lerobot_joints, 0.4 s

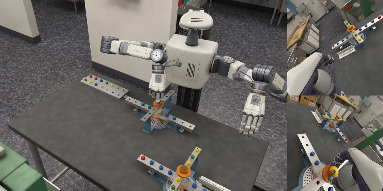R joints 114 34 -89 118 80 -78 67, 480 -32 140, 2 0 -100, 94 35 2, 25, tips 15 26 124, 24 64 126, 7 67 126, -10 43 56, -22 42 51. L joints 95 64 -57 95 77 -95 27, 558 383 212, 0 0 -100, -100 0 0, 96, tips 15 12 123, 21 -106 124, 4 -106 125, -13 -107 122, -28 -104 102. Torso joints 545. Base. Camera 1465 308 971, -73 -32 -61, -41 91 2
{"right_j1.pos": 114.3, "right_j2.pos": 34.0, "right_j3.pos": -89.0, "right_j4.pos": 118.0, "right_j5.pos": 79.8, "right_j6.pos": -77.6, "right_j7.pos": 67.4, "right_grip.pos": 26, "right_thumb_x.pos": 14.6, "right_thumb_y.pos": 25.9, "right_thumb_z.pos": 124.2, "right_index_x.pos": 23.8, "right_index_y.pos": 64.3, "right_index_z.pos": 125.7, "right_middle_x.pos": 6.6, "right_middle_y.pos": 66.5, "right_middle_z.pos": 126.0, "right_ring_x.pos": -10.4, "right_ring_y.pos": 43.2, "right_ring_z.pos": 56.1, "right_little_x.pos": -22.1, "right_little_y.pos": 41.9, "right_little_z.pos": 51.0, "left_j1.pos": 95.0, "left_j2.pos": 64.0, "left_j3.pos": -56.7, "left_j4.pos": 95.2, "left_j5.pos": 77.0, "left_j6.pos": -95.1, "left_j7.pos": 26.6, "left_grip.pos": 100, "left_thumb_x.pos": 15.1, "left_thumb_y.pos": 12.0, "left_thumb_z.pos": 123.1, "left_index_x.pos": 21.1, "left_index_y.pos": -105.7, "left_index_z.pos": 124.2, "left_middle_x.pos": 4.0, "left_middle_y.pos": -106.2, "left_middle_z.pos": 125.3, "left_ring_x.pos": -12.5, "left_ring_y.pos": -106.9, "left_ring_z.pos": 121.5, "left_little_x.pos": -28.1, "left_little_y.pos": -104.4, "left_little_z.pos": 102.2, "t1.pos": 545.4, "forward.pos": 0.0, "left.pos": 0.0, "turn_left.pos": 0.0}

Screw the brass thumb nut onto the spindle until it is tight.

{"right_j1.pos": 113.6, "right_j2.pos": 34.4, "right_j3.pos": -89.2, "right_j4.pos": 118.4, "right_j5.pos": 74.9, "right_j6.pos": -75.4, "right_j7.pos": 68.3, "right_grip.pos": 76, "right_thumb_x.pos": 15.2, "right_thumb_y.pos": -5.8, "right_thumb_z.pos": 123.4, "right_index_x.pos": 23.7, "right_index_y.pos": 92.5, "right_index_z.pos": 125.5, "right_middle_x.pos": 6.6, "right_middle_y.pos": 92.6, "right_middle_z.pos": 125.8, "right_ring_x.pos": -10.4, "right_ring_y.pos": 42.6, "right_ring_z.pos": 60.3, "right_little_x.pos": -22.1, "right_little_y.pos": 41.3, "right_little_z.pos": 54.1, "left_j1.pos": 95.0, "left_j2.pos": 64.0, "left_j3.pos": -56.7, "left_j4.pos": 95.2, "left_j5.pos": 77.0, "left_j6.pos": -95.1, "left_j7.pos": 26.6, "left_grip.pos": 100, "left_thumb_x.pos": 15.1, "left_thumb_y.pos": 12.0, "left_thumb_z.pos": 123.1, "left_index_x.pos": 21.1, "left_index_y.pos": -105.7, "left_index_z.pos": 124.2, "left_middle_x.pos": 4.0, "left_middle_y.pos": -106.2, "left_middle_z.pos": 125.3, "left_ring_x.pos": -12.5, "left_ring_y.pos": -106.9, "left_ring_z.pos": 121.5, "left_little_x.pos": -28.1, "left_little_y.pos": -104.4, "left_little_z.pos": 102.2, "t1.pos": 545.4, "forward.pos": 0.0, "left.pos": 0.1, "turn_left.pos": 0.0}
